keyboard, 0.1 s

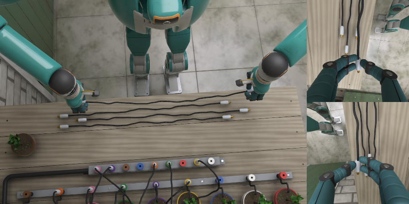R -245 1113 310, 4 100 3, 1 3 -100, 6, tips 0 -12 144, 12 10 146, -12 11 146. L 341 1111 350, -2 100 -1, -14 1 99, 5, tips 0 13 144, 12 -9 146, -12 -10 146. Base. Camera 1221, 0 96 27, 100 0 0

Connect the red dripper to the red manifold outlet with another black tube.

R> d9 r25 s9 i1 e3 l3 x6 thumb 0 3 -3 index 0 -3 -2 middle 0 -2 -2 L> d5 r25 s9 q4 j2 x5 thumb 0 -3 -2 index 0 3 -2 middle 0 2 -2
